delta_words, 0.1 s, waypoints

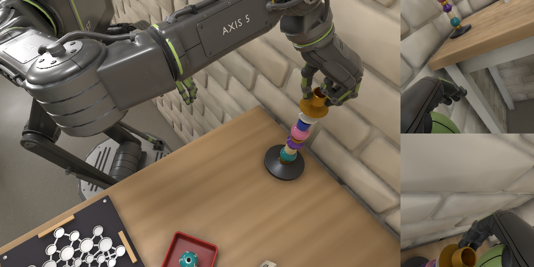R 225 388 353, -1 100 0, 97 1 -23, 23, tips 14 27 124, 24 65 125, 6 65 125, -10 40 58, -21 39 53. L -79 690 618, 13 95 -30, -82 27 50, 96, tips 15 12 123, 21 -106 124, 4 -106 125, -13 -107 122, -28 -104 102. Base. Camera 1553, 1 83 56, 100 -1 0

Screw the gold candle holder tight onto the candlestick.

R right 1 up 1 cw 11 close 14t500501500i500499500m500499500r500500501l500500501 L right 0 tipaway 0 B500500500
